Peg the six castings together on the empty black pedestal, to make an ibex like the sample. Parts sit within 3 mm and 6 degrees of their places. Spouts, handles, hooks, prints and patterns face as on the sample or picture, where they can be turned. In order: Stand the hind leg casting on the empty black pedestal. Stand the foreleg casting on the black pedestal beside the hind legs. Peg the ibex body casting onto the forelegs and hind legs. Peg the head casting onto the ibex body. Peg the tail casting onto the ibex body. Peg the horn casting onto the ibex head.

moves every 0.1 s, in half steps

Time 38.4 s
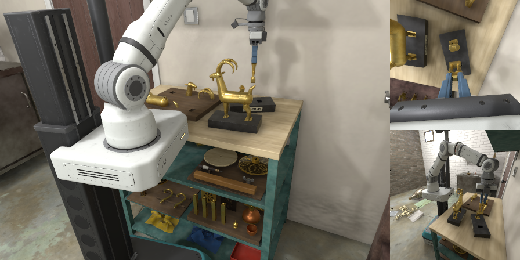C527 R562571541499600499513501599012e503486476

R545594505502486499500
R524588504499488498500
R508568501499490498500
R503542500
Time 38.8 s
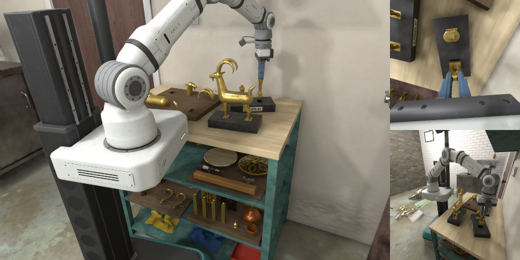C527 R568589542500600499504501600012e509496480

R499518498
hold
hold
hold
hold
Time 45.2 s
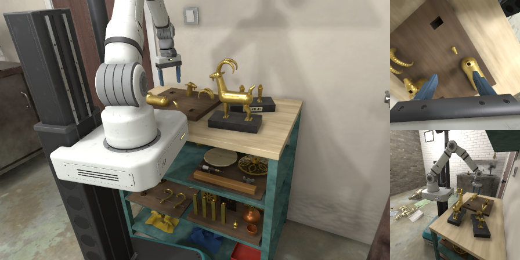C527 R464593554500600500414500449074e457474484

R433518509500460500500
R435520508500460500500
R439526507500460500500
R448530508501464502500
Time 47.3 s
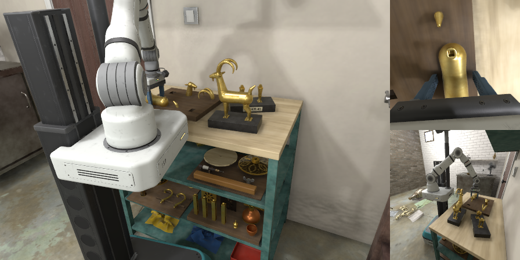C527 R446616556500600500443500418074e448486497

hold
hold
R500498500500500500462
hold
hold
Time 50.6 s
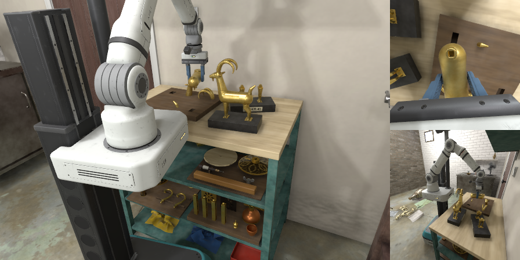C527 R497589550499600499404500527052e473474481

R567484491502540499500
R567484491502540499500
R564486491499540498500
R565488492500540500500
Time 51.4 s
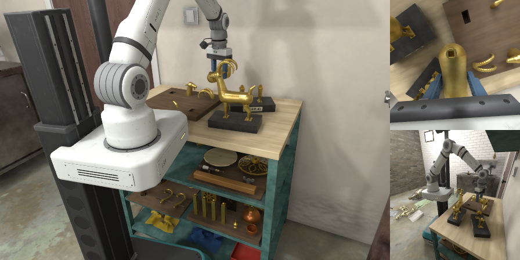C527 R524586547500600499433500574052e485477479

R567492491500540500500
R568492490502540499500
R565494489500540497500
R567496491500540500500
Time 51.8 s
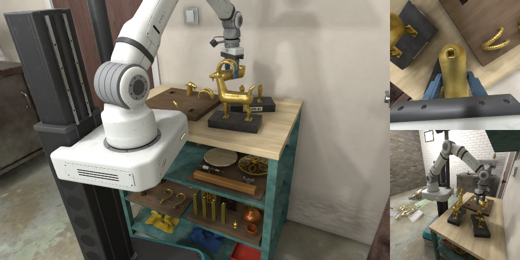C527 R538585545500600500457500590052e492481479

R567500491500538500500
R568502490500538500500
R564504491500540497500
R559510491502540499500
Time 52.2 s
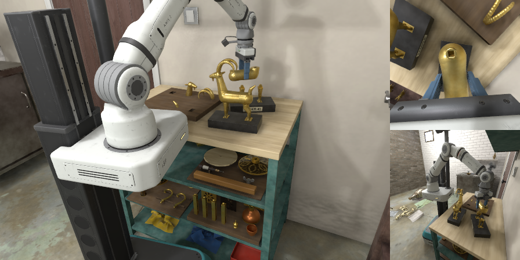C527 R551586543500600500483500599052e499486479

R552518492500536500500
R536520494500526500500
R519516498499518498500
R504508499
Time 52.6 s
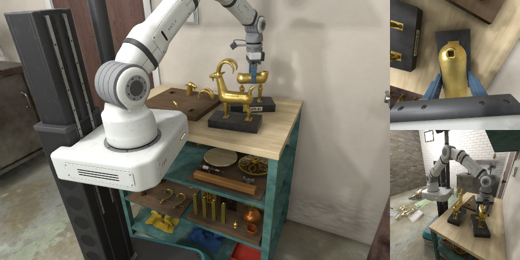C527 R559590543499600499503501600052e504491480

hold
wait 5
R499494498
hold
hold
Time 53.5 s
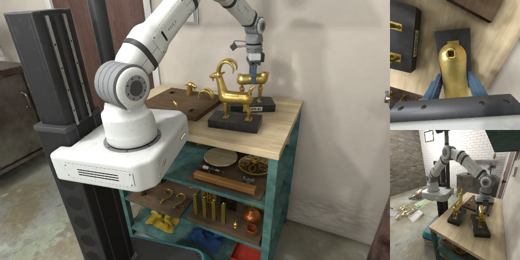C527 R559591542500600499504501600052e504491480

hold
R500498500
R500504500502500499500
R499508498
R499512498
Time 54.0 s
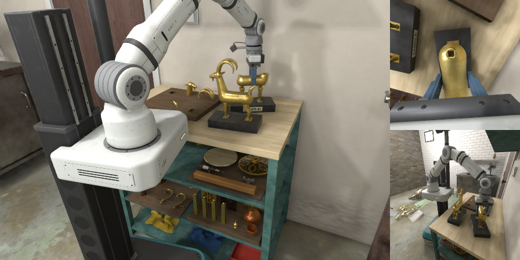C527 R559593542500600500504500600052e505492480

R500518500
R501524502
R500530500
R503532500
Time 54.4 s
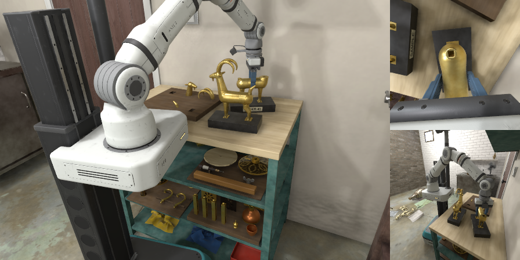C527 R559596543500600500504500600052e505493481

hold
hold
R500512500
R499502498
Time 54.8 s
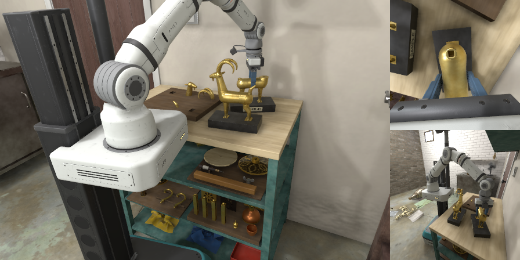C527 R559596543500600500504500600052e506494482

R499500498
R499498498
hold
hold
R499502498500500500518
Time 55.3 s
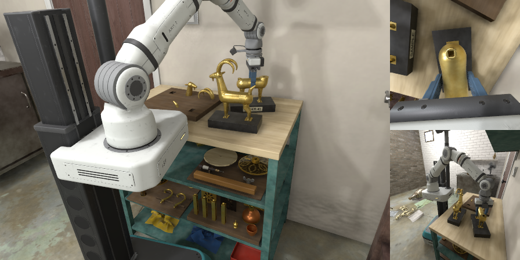C527 R559596543500600500504500600052e505493481

hold
hold
hold
hold
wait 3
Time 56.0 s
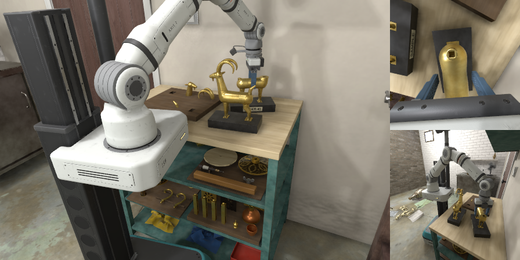C527 R559596542500600500504500600070e505493481

R500486500
R498470501
R491444507500504500500
R474428515500510500500
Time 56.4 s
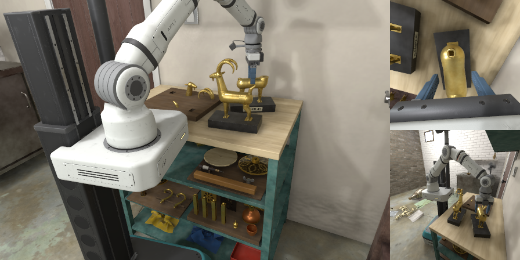C527 R558589543500600500506500600070e504491480

R446428532500514500500
R419444543500518500500
R402464554500518500500
R398476558500518500500
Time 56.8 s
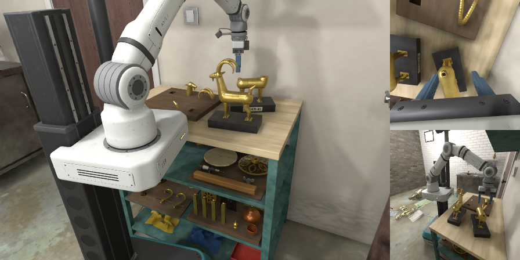C527 R541578552500600500517500598070e495484481

R396488559498518501500
R396494559498520501500
R396502559500520500500
R396508556500518500500
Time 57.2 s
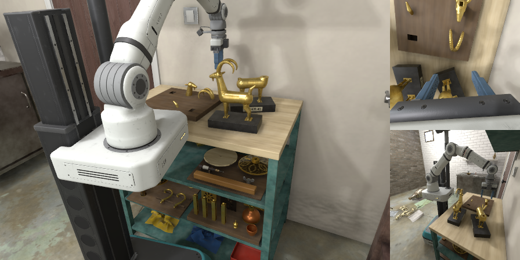C527 R520578563501600500531500595070e484483486

R396518556501518502500
R398526558501518502500
R401534555501518502500
R406544551500518500500
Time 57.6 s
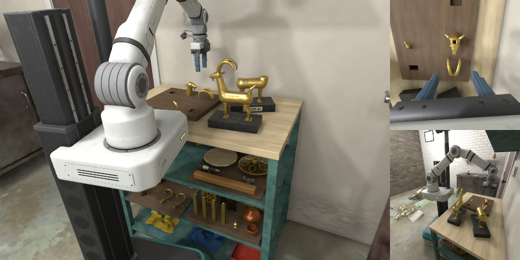C527 R500583574500600500542500591070e475486493

R422558543500518500500
R440564534500516500500
R465556520501512502500
R483540508501506502500
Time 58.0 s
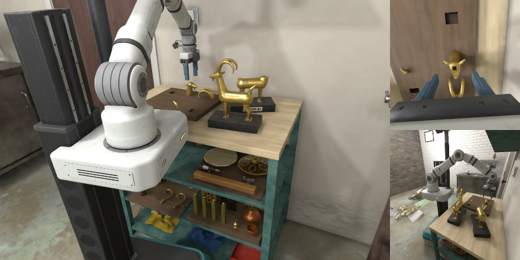C527 R489595580500600500551500586070e470493500

hold
R500506500
hold
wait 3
R502500499
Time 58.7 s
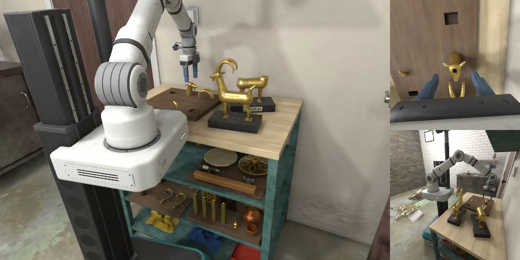C527 R489596580500600500551500586070e470494501

hold
hold
hold
R500510500500502500481
R500524500
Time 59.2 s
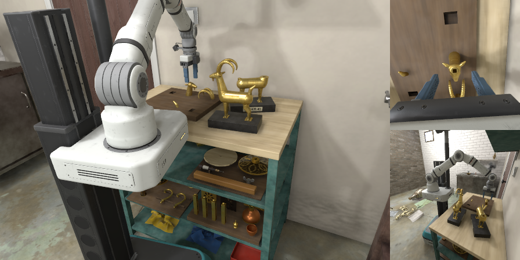C527 R489598580500600500552500585070e470494501

R502544499
R500554500
R500548500
R500532500
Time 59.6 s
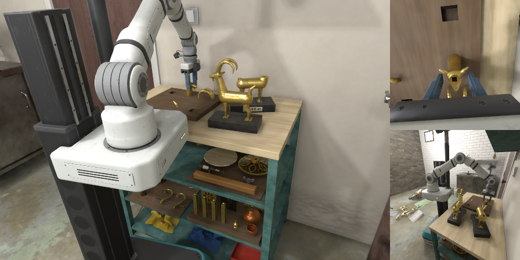C527 R489607580500600500552500585051e471499503

R500516500
hold
R500500500
R500498500499502498500
hold
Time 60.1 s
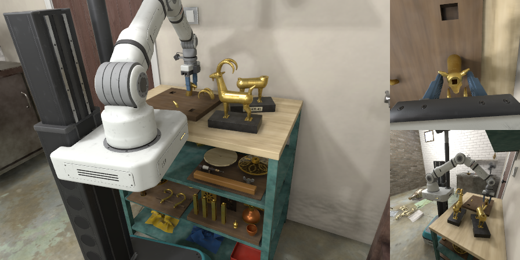C527 R489608580500600500553500585051e471500504

R500500500500500500500
hold
R500500497500500500462
R500498500
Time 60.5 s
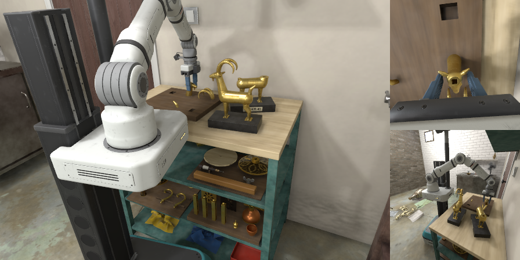C527 R489608580500600500553500585049e471500504

hold
hold
hold
hold
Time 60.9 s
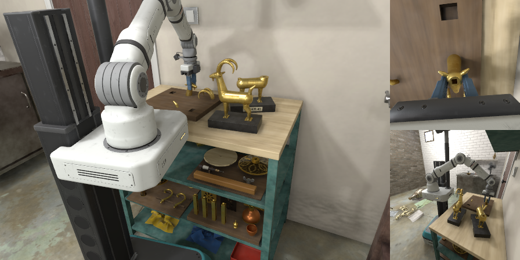C527 R489608580500600499553500585029e471500504

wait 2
R500490500
R500476500
R500458500500498500500
R505448496502496499500
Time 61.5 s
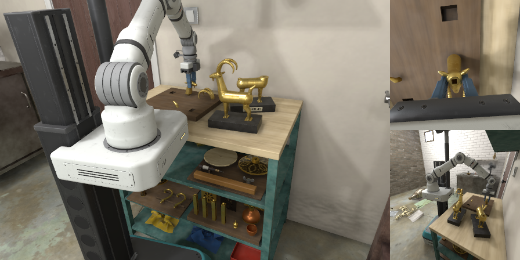C527 R489604580500600499552500585029e471498503

R521432491500492500500
R542418482500490500500
R566414474501486502500
R578422464500484500500
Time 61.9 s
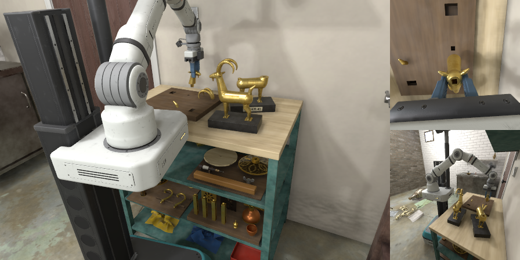C527 R497590577501600500546500589029e473490497

R592432458500484500500
R598440456500484500500
R601448454500484500500
R601452454500484500500
